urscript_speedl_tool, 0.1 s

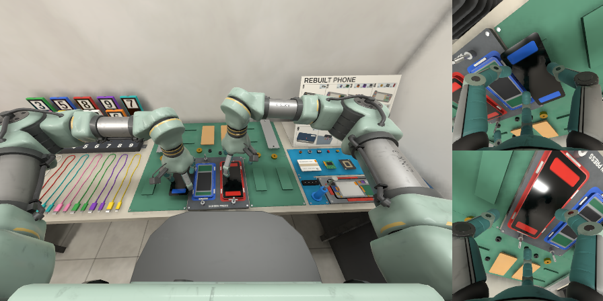R 32 453 346, 0 100 0, -100 0 -4, 101, tips 0 -59 147, 51 29 147, -51 29 147. L -150 472 287, 0 100 -1, -100 0 -4, 64, tips 0 45 147, 31 -21 146, -31 -21 146. Base. Head 0 48. Camera 517, 0 75 67, 100 0 0

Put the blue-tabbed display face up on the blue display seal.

speedl(in_tool([-0.224, 0.038, -0.018, 0.00, 0.00, 0.00]), a=5) # right
rq_move(73) # right
set_thumb([0.000, 0.000, 0.000]) # right
set_index([0.000, 0.000, 0.000]) # right
set_middle([0.000, 0.000, 0.000]) # right
speedl(in_tool([-0.002, -0.183, -0.020, -0.05, 0.11, 0.00]), a=5) # left
rq_move(167) # left
set_thumb([0.000, 0.000, 0.000]) # left
set_index([0.000, 0.000, 0.000]) # left
set_middle([0.000, 0.000, 0.000]) # left
set_base([0.000, 0.000, 0.00])
set_head([0.00, 0.00])
